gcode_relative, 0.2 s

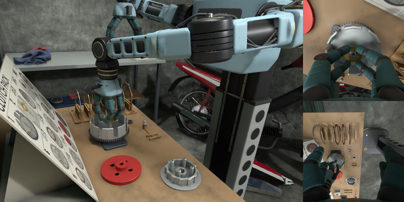R 349 -252 300, 0 0 -100, -100 0 0, 112, tips 19 -66 131, 19 66 131, -19 66 131, -19 -66 131. L 486 -52 75, 0 0 -100, 35 -94 0, 10, tips 19 12 131, 19 -14 131, -19 -14 131, -19 12 131. Base. Camera 689 562 391, -47 -80 -37, -87 49 6

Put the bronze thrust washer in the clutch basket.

T2 G91 G1 X-0.5 Y-0.9 Z-4.4 A0.0 B0.0 C0.0 S0.0
